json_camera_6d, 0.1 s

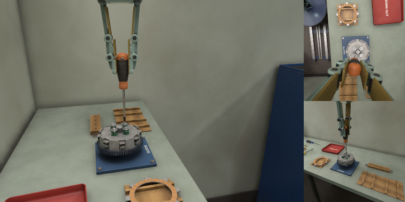R -81 -101 666, 0 95 32, -100 2 -6, 31. Base. Camera 395, 0 -95 -32
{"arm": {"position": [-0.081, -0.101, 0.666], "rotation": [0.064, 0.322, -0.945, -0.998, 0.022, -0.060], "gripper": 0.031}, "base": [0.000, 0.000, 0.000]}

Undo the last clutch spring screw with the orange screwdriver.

{"arm": {"position": [-0.082, -0.101, 0.666], "rotation": [-0.289, 0.310, -0.906, -0.957, -0.090, 0.275], "gripper": 0.021}, "base": [0.000, 0.000, 0.000]}
